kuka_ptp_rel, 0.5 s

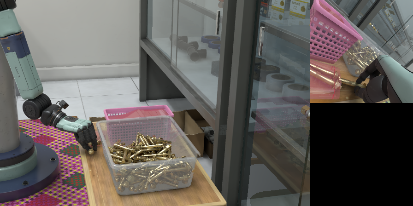R joints 79 118 16 57 -50 -52 -9, 351 -447 21, 39 -28 -88, 74 -47 48, 0, tips 15 34 124, 17 52 125, 6 45 63, -11 43 56, -22 42 51. Camera 228 -1834 706, 22 91 -35, 97 -23 2

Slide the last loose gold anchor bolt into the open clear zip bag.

PTP_REL {A1 -1.81, A2 -0.22, A3 -1.00, A4 1.38, A5 3.47, A6 -1.85, A7 -0.99}
SET_index({index_x -0.5, index_y 0.2, index_z 0.4})
